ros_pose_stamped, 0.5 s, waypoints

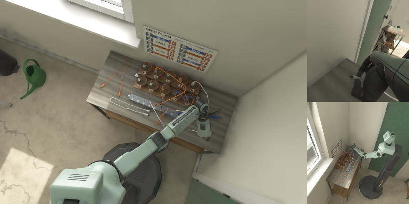R 515 -423 47, 8 -37 -93, -97 -23 0, 1, tips 22 40 128, 25 67 130, 8 54 76, -13 52 68. Base. Camera 231 -148 1519, 22 10 -97, 38 -92 0
pose: {position: {x: 0.5153, y: -0.4229, z: 0.0467}, orientation: {x: 0.771, y: -0.607, z: 0.149, w: 0.120}}
gripper: {position: 0.0011}
thumb: {thumb_x: 0.0224, thumb_y: 0.0403, thumb_z: 0.1282}
index: {index_x: 0.0249, index_y: 0.0675, index_z: 0.1303}
middle: {middle_x: 0.0084, middle_y: 0.0536, middle_z: 0.0759}
ring: {ring_x: -0.0135, ring_y: 0.0520, ring_z: 0.0675}
base: {forward: 0.0000, left: 0.0000, turn_left: 0.000}

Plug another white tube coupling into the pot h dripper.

pose: {position: {x: 0.5247, y: -0.4038, z: 0.1101}, orientation: {x: 0.831, y: -0.495, z: 0.181, w: 0.178}}
gripper: {position: 0.0000}
thumb: {thumb_x: 0.0234, thumb_y: 0.0474, thumb_z: 0.1252}
index: {index_x: 0.0258, index_y: 0.0614, index_z: 0.1272}
middle: {middle_x: 0.0084, middle_y: 0.0534, middle_z: 0.0761}
ring: {ring_x: -0.0134, ring_y: 0.0517, ring_z: 0.0681}
